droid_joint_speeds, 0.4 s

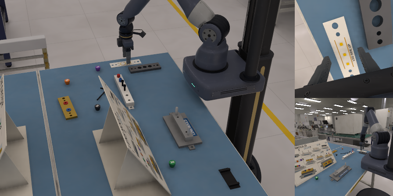R joints 45 53 90 0 37 -45, 377 -317 832, 0 0 -100, 0 100 0, 60. Torso joints 543. Base. Camera 830 1494 1910, -24 -78 -58, -96 29 1

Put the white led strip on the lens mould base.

[0.00, 0.07, 0.01, 0.00, -0.10, 0.00, 0.46, 0.000, 0.000, 0.000, 0.000]
